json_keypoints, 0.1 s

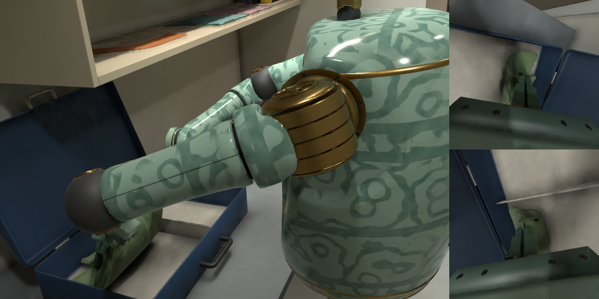R 572 -129 159, 52 0 -85, -85 0 -52, 4. L 571 107 160, 53 -1 -85, 85 -3 53, 2. Base. Camera -94 745 748, 41 -82 -39, -91 -41 -9
{"right": {"points": [509.9, -128.2, 261.7, 582.4, -128.6, 165.4, 562.3, -128.6, 153.1]}, "left": {"points": [507.4, 107.6, 261.8, 580.2, 106.4, 165.8, 561.4, 107.0, 154.0]}, "base": [0.0, 0.0, 0.000]}

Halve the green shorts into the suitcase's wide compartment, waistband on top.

{"right": {"points": [495.1, -128.5, 242.5, 552.8, -130.1, 136.9, 534.6, -129.9, 128.8]}, "left": {"points": [493.7, 111.3, 243.2, 552.3, 109.8, 137.9, 534.1, 110.4, 129.7]}}
